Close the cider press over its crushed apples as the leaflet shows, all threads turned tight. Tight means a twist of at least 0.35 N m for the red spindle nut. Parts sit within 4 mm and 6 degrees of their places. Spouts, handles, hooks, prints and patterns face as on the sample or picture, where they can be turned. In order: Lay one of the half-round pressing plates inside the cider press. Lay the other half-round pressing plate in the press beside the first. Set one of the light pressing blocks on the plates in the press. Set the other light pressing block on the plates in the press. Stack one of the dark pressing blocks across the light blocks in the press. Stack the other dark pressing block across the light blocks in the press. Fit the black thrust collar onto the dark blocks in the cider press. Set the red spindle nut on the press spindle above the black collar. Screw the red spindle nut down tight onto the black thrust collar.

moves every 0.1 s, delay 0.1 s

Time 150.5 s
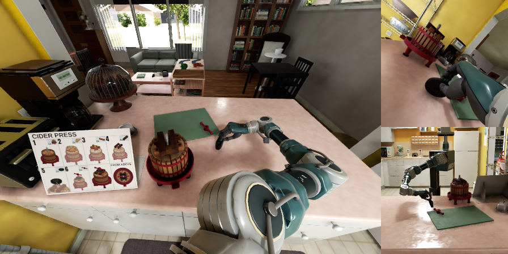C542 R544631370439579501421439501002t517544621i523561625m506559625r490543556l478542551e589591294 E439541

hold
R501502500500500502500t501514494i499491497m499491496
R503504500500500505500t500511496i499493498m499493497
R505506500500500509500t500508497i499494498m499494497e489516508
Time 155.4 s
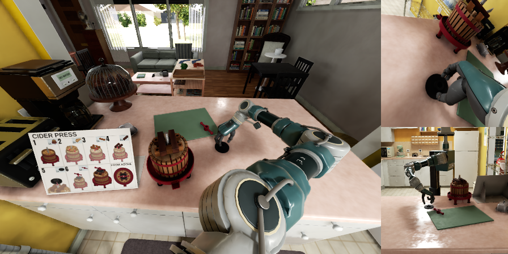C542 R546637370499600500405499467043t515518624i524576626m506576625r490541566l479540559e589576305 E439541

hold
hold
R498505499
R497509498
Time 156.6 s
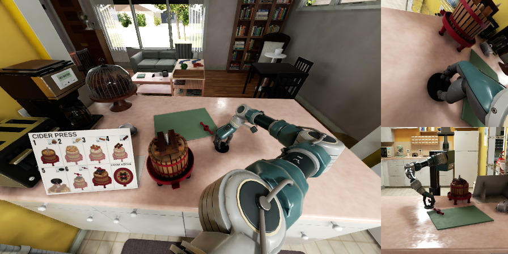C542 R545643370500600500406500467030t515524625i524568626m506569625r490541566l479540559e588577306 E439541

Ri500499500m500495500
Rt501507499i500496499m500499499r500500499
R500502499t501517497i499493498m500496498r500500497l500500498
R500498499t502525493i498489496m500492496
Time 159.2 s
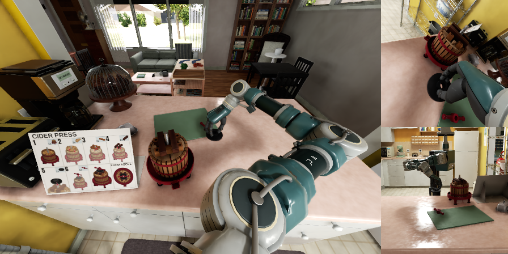C542 R527607361500600500405500469025t516525625i524565626m507566625r490543556l478542551e591569303 E439541

R467455485500501500500
R466455484t501524492
R464458483501501500500
R461462481501501500500
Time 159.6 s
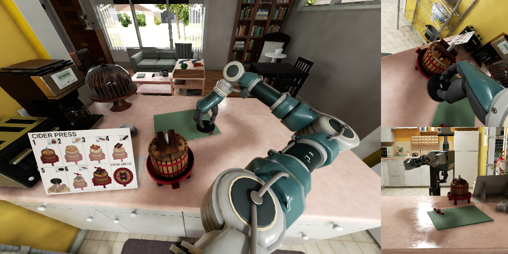C542 R514588355500600501405500470025t516525624i524565626m507566625r490543556l478542551e588566308 E439541

R456470479500502500500
R452478477
R449488476500501500500e477496527
R449495475e475497527
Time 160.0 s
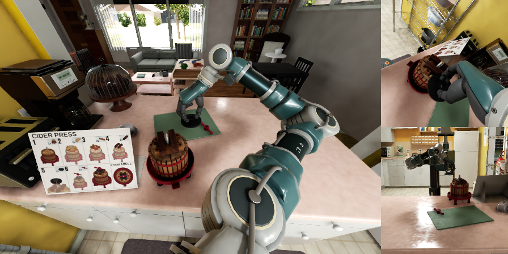C542 R496575347500600501404501472025t515525624i524565626m507566625r490543556l478542551e581562318 E439541

R452499476501501501500
R459502479
R475508486
R490512493500501500500
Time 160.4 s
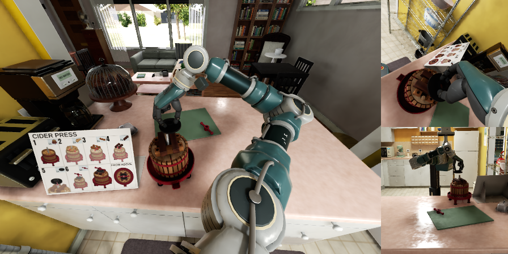C542 R478575337500600502404501473025t515526624i524565626m507566625r490543556l478542551e572560328 E439541

R499510498
hold
hold
hold
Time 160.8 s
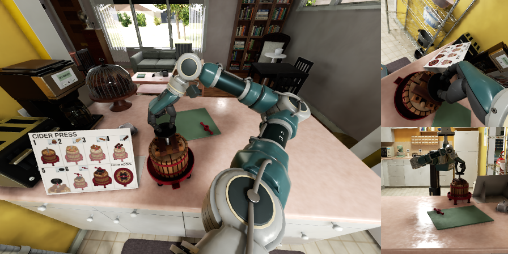C542 R475578336500600501404501473025t515525624i524565626m507566625r490543556l478542551e571560329 E439541

hold
hold
R501499498
R502499497
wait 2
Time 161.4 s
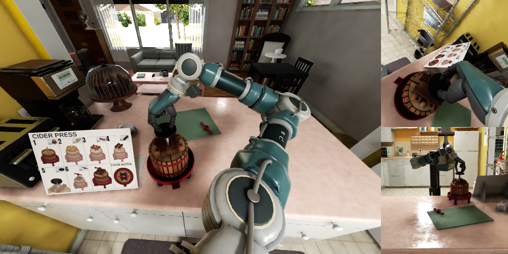C542 R475578336500600501404501473025t515525624i524565626m507566625r490543556l478542551e571560328 E439541

hold
R500502498500500501500
R499505497
R500506496500500501500
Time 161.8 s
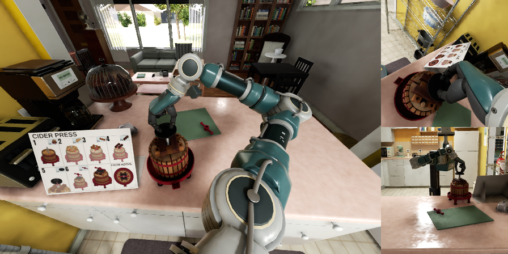C542 R475579336499600501404500474025t515525624i524565626m507566625r490543556l478542551e572560328 E439541

R500505497
R500504498
R500505499
R500508499
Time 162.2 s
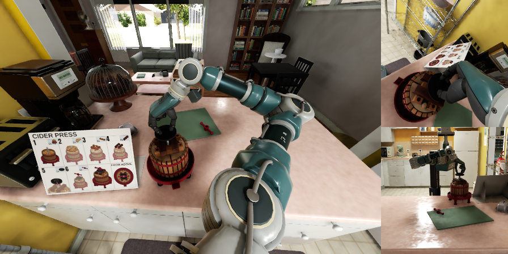C542 R475581335499600501404499473025t515525624i524565626m507566625r490543556l478542551e573560327 E439541

R500511498
R501513498
R501513498
R500513498
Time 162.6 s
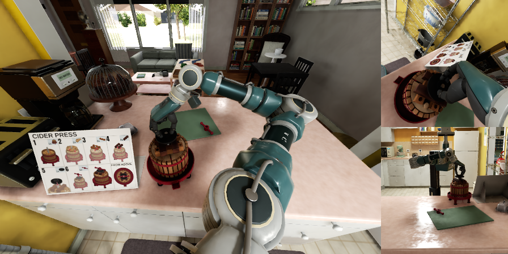C542 R475586336499600501404499474025t515525624i524565626m507566625r490543556l478542551e574560326 E439541

R500512498
R500509499
R500506499
hold
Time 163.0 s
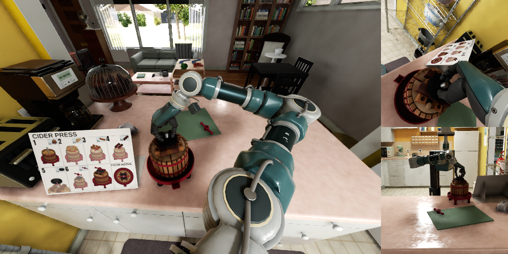C542 R475590336499600501404499473025t515525624i524565626m507566625r490543556l478542551e575560325 E439541

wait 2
Rt502518495i499491497m499491496
Rt501506499i500497499m500497499
R500500499t500499500i500501500m500501500
Rt500499500i500501500m500501500
Rt500499500i499502500m500502500
Rt500498500i500502500m500502500
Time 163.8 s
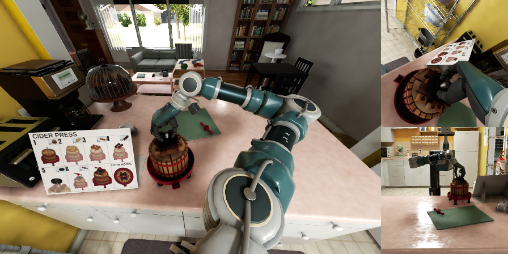C542 R475590336499600501404499474029t515523625i524567626m506568625r490543556l478542551e575560325 E439541

Rt500495500i500507500m500506500r500499501l500499501
Rt500495500i500507500r500497503l500500503
Rt500498500r500498506l501498505
Rr500499504l500499503
R500496498r500500503l501498505
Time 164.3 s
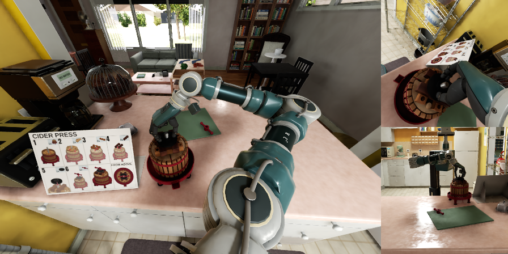C542 R475590336499600501404499474040t515519625i524574626m506574625r490540559l478541554e575560325 E439541

R500488499r500500502
R502478503t500498500i500502500m500503500r500500502l501499503
R507470509501499500500r500500502l500500502
R516476521502498501500r500500502e499504500
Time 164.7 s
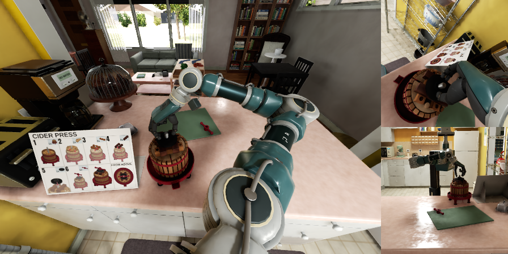C542 R475586336499600501404499474040t515519625i524575626m506574625r490540563l479539558e574560326 E439541

R525488533502496501500r500500502e504505496
R531501541502496500500r500500502e505504494
R532507543503496500500e506502494
R531515542503495500500e505502495
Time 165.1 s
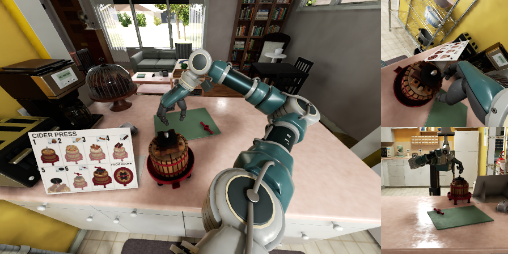C542 R484579349498600504405499469044t515518625i524576626m506577626r490540565l478539560e576561325 E439541

R529521540503495501500
R527527537503496501500
R526532535503496501500
R525534533503495500500
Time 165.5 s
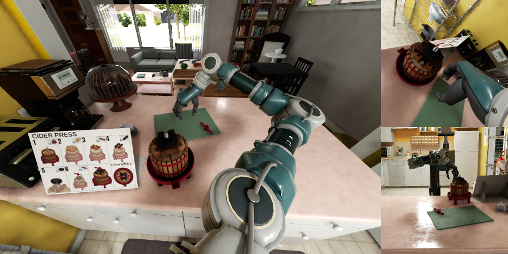C542 R496587366496600507407499463044t515517625i524576626m506577626r490540566l478539560e578562322 E439541

R525535533503495500500
R525535533503496501500
R525535534503496501500
R525535534503496501500
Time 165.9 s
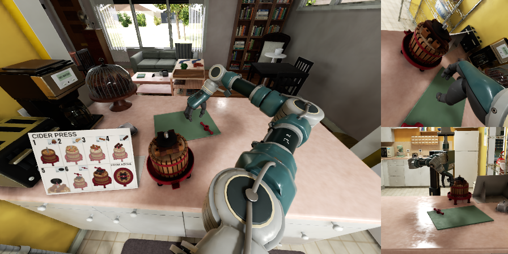C542 R506601380494599510409499458044t515517625i524576626m506577626r490540566l478539560e577561323 E439541

R525535533503496501500
R525535533503496501500
R525534533504495500500
R521534529503496500500
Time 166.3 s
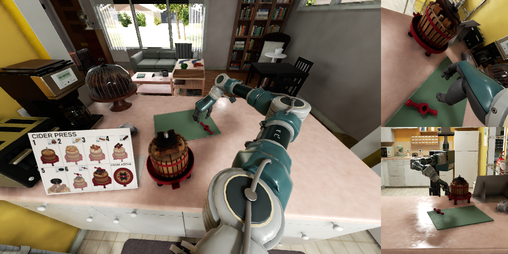C542 R516615395491599513412499453044t515517625i524576626m506577626r490540566l478539560e571561328 E439541

R517533523502497500500
R512528516502498500500
R508520509502498500500
R504512502
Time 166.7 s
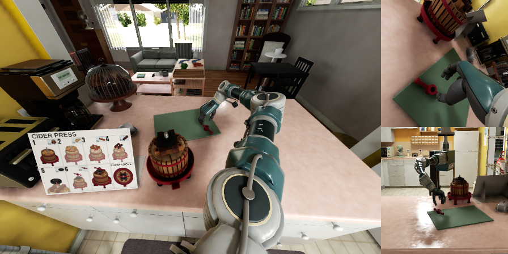C542 R524628405490598515414500449044t515517625i524576626m506577626r490540566l478539560e560562336 E439541

R501504499501500500500
hold
hold
hold
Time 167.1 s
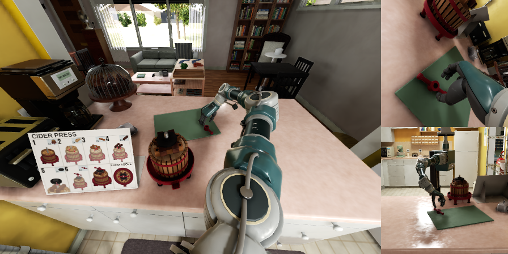C542 R524631407490598516415500448044t515517625i524576626m506577626r490540566l478539560e558562337 E439541

hold
hold
R500500497
R500500496
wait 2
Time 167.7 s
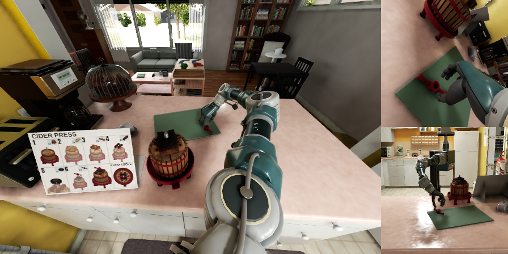C542 R524631406490598516415500448044t515517625i524576626m506577626r490540566l478539560e559562337 E439541

hold
R500507498
R500515498
R500519498
R500517498t500503500i500496500m500497500
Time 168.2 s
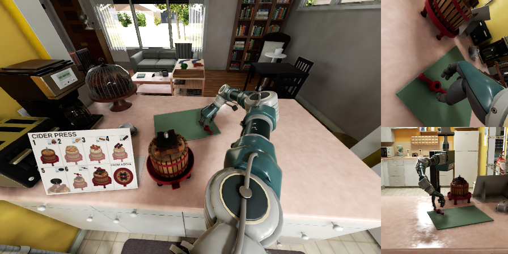C542 R524634406490598516415500448044t515517625i524576626m506577626r490540566l478539560e557562337 E439541

R500515498t500505500i500494500m500495500
R501512497t500505500i500494500m500495500
R501507497t500505500i500493500m500495500
R500503498t500504500i500493500m500494500
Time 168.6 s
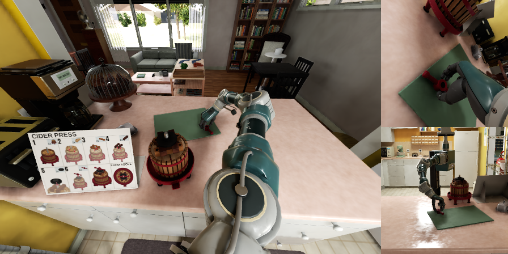C542 R525640406490598516415500448036t515521625i524571626m506573626r490540566l478539560e554563339 E439541

Rt500505500i500493500m500495500
Rt500500499i500498500m500494500
R500499497m500494500
R500494497t501506499i499494499m500498499
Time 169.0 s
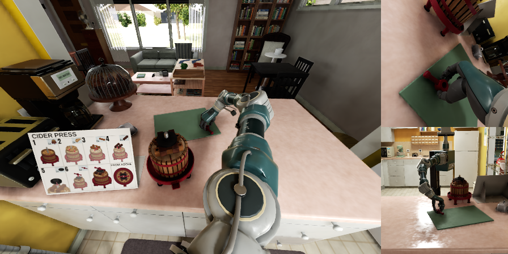C542 R525641406490598516415500448029t515523625i524566626m506567626r490540566l478539560e554563339 E439541

R500488497t501517496i499490497m500495497r500501498l501500498
R499481496t502523495i498488497m500494497r500500497
R498477495t502523494i498488496m500492497l501500497
R499478495t503524494i498487496m499491497r500500497
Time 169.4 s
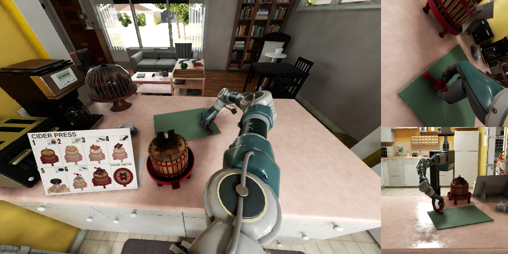C542 R524637406490598516415500448026t514524624i524565626m507565625r490541564l479539558e557562338 E439541

R499484496t503526492i498485495m499489496r500500497l501500497
R499491497t503527491i497484494m499489495
R500497498r500500497l500500498
Ri497484495l500500498
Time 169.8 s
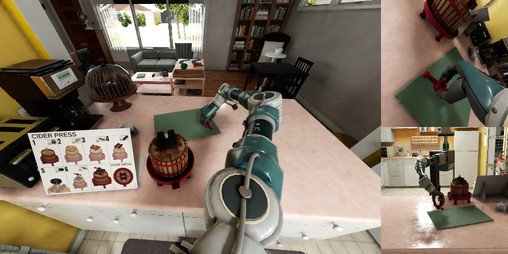C542 R524631405490598516415500448025t515525624i525565626m506565625r490540561l479539555e560562336 E439541

hold
R499498497m500490496r500501498l500501498
R497492494500499500500
R495484491500497500500
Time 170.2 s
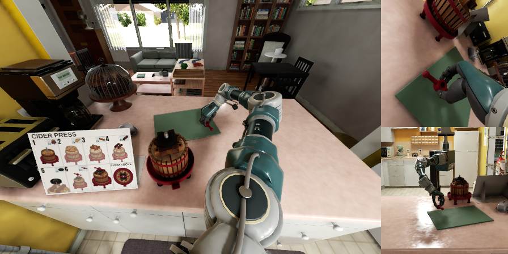C542 R524630405490598516415500448025t515525624i524565626m506565625r490540559l479539553e560562336 E439541

R490474483500493500500t503526492r500501498l500501499
R484466475500488501500
R480461469500485501500
R478459467499483500500r499501499l500501499e505502495
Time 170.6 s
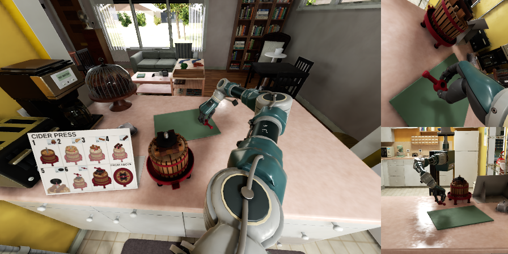C542 R520621399488598515420500440025t515525624i524565626m506565625r490541557l478541552e565561332 E439541

R477458466499482500500e502503499
R476457466499482500500e498502501
R476458466499482500500
R476458466499482500500
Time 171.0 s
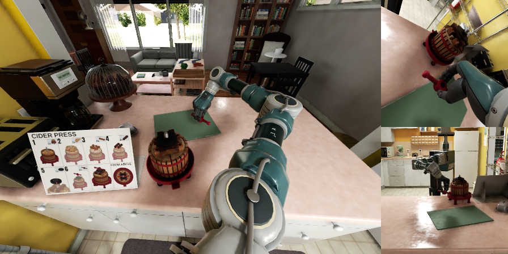C542 R511604386485598512437500422025t515525624i524565626m506565625r490542556l478542551e568562330 E439541

R476458466499482500500
R476458466499482500500
R474461464499481500500
R473464462499481500500
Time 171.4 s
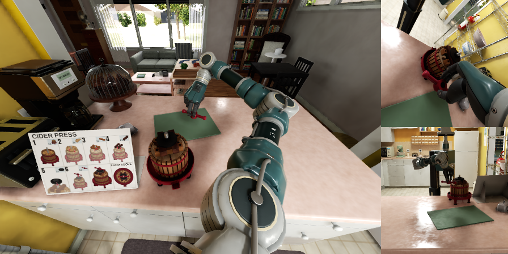C542 R501587373483598507458500409025t515525624i524565626m506565625r490542556l478542551e565561333 E439541

R471471458499481500500
R469479455499481501500
R467488453499481501500
R467495453499482500500
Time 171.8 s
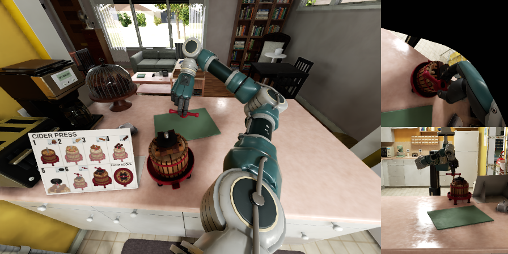C542 R490575356482598502484499401025t515525624i524565626m506565625r490542556l478542551e559559337 E439541

R469500455499483500500
R474502460499486500500
R483507474499491501500
R493512488
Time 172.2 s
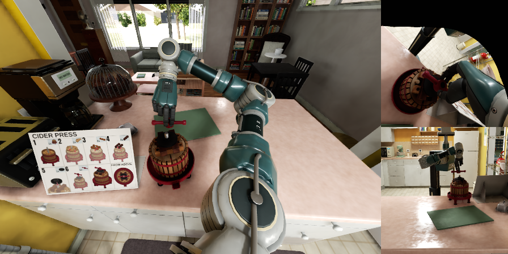C542 R477574339482598497508498400025t515525624i524565626m506565625r490542556l478542551e551557341 E439541

R499510497500499500500
R501504498500500500500
hold
R500500498
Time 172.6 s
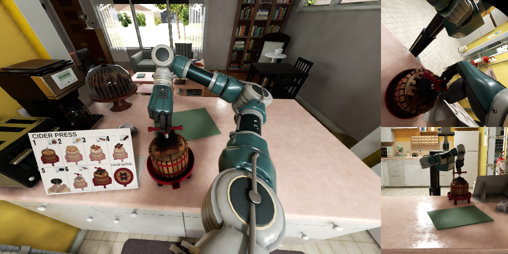C542 R475578336482598496512498401025t515525624i524565626m506565625r490542556l478542551e550558341 E439541

hold
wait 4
R501500499
hold
hold
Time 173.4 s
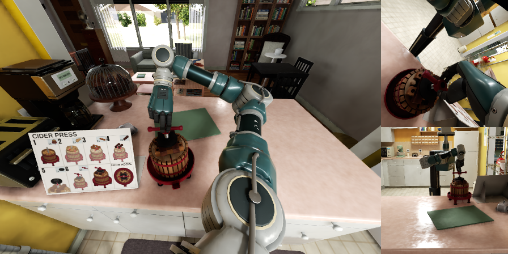C542 R475578336482598496512498401025t515525624i524565626m506565625r490542556l478542551e550558341 E439541

R501500498
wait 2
R500501497500500498500
R499502496500500497500i497483494r500501500
R499503496500500497500
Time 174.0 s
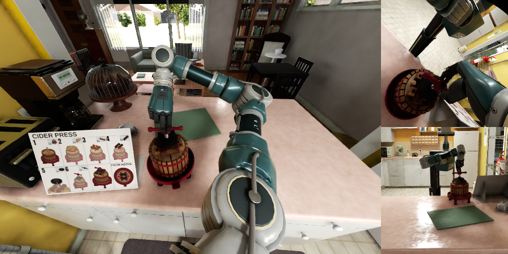C542 R475578336483599496512498401025t515525624i524565626m506565625r490542556l478542551e550558341 E439541

R500504497
R501505498
R501505498
R500504498
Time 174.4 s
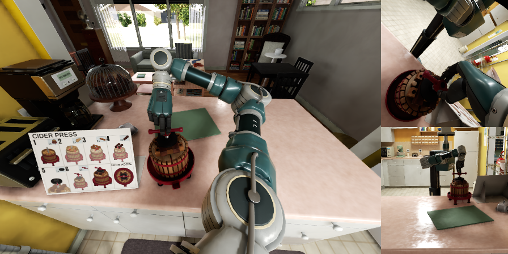C542 R475580336485599496512497401025t515525624i524565626m506565625r490543556l478542551e549558342 E439541

R500504498
Rm500491497
R500503498500503500500
R500503498497521499500
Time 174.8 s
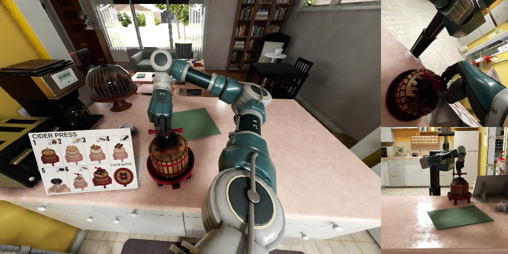C542 R475581336485599496511497401025t514525625i524565626m506565625r490543556l478542551e549558342 E439541

R500503499494542498500
R500503500493554498500e543508478
R500503500494553498500
R500502499501536499500
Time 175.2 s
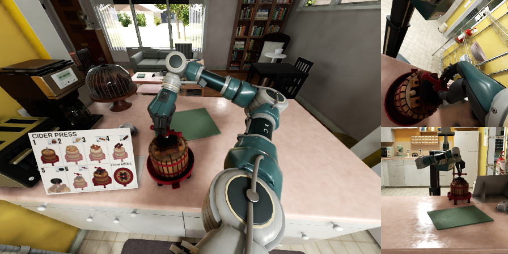C542 R475580336485599497457491410025t512525624i524565626m507565625r490543556l478542551e559559337 E439541

R499502498509517499500t507526491
R499502498509505499500
hold
hold
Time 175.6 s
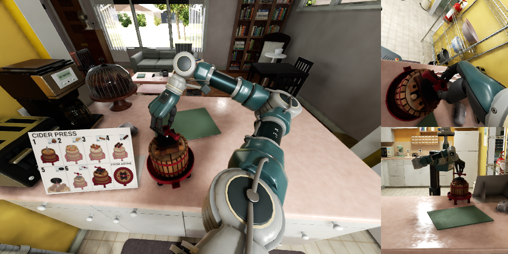C542 R475580336487599508437497422025t514525624i524565626m507565625r490543556l478542551e567560332 E439541

hold
Rt502514497i499491498m500495499
Rt499500500i500499500m500499500
Rt500499500i500501500m500501500
Rt500499500i500502500m500502500
Rt500498500i499502500m500502500
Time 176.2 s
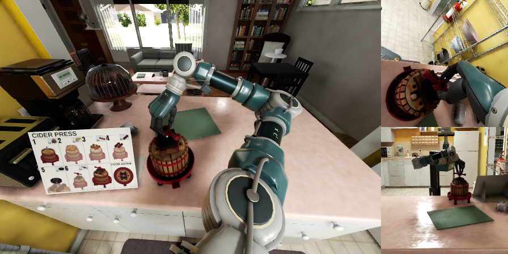C542 R475580336487599508437497422029t514523624i524567626m507566625r490543556l478542551e567560332 E439541

Rt500497500i500502500m500503500
Rt500496500i499506499m500505500r500499504l500499503
R500501498t500499500
Ri500503499r500498507l501498506
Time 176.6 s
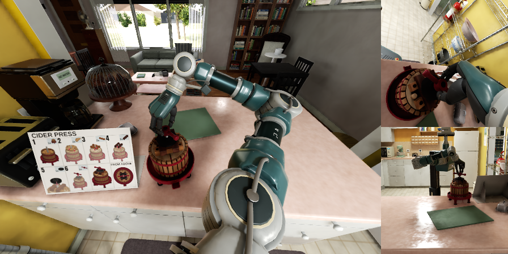C542 R475580336487599508437498423036t514520624i524571626m507570625r490542558l478541552e567560332 E439541

Rt501502500l501499503
R500498499i500499500r500500503l500500503
R500494498r500500502l500500502
R500491498r500500502
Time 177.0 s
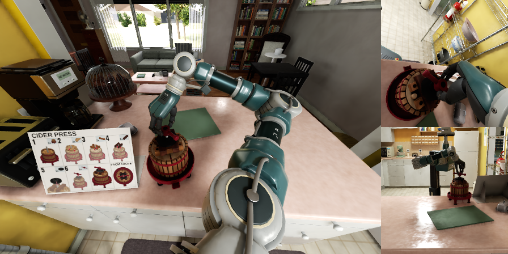C542 R475580336487599508437498423036t515522624i524573625m507572626r490541563l478540557e567560332 E439541

R500490498
R500492499t500506500i500495500m499494500r500499502l501499502
R500495499t500511500i500489500m499488500
R500498499t500512500i500488500m500487500
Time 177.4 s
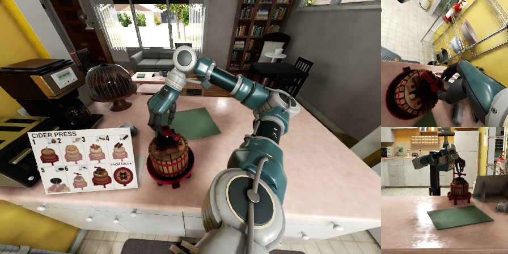C542 R475576336487599508437498423031t515524624i524570625m506570626r490540565l479539559e566559333 E439541

R500499498i500491500m500495500
Rt501511497i499495499m500495498r500500499l500500499
Rt500501500i500498500m500497500r500501500l500501500
Rt500502499i500498499m500497499l500501500
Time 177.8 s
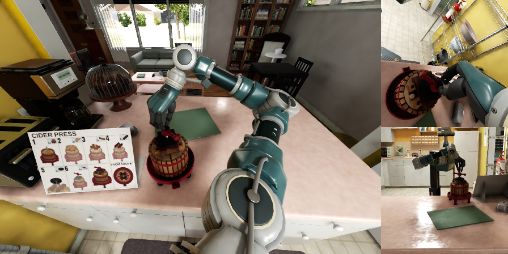C542 R475576336487599508437498423007t516537623i523559625m506559625r490540566l479539559e566559333 E439541

Rt501515494i499491497m500492496r500500498l500500499
Rt499500501i500498500m500499500r500499500l500499500
R505501504500497499500t500506498i500498499m500497499r500500499l500500499
R512502514499490496500t501506498i499497499m499496499r500500497l501500497
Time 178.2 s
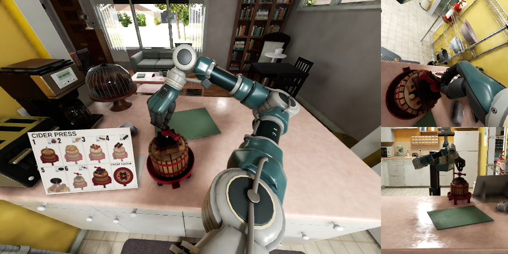C542 R475576336487599508437498422000t515542622i523555624m506555624r490540565l478539559e566559333 E439541

R518502522497485494500t500499500i500501500m500500501r500500501l501500501
R519502524497484493500t501506498i499497499m500497499r500500499l501500500
R516505517498484493500t500499501i500500501m500501501r500500497l501500498
R511510505498483493500t500495502i501503501m500502501r500500501l500500501
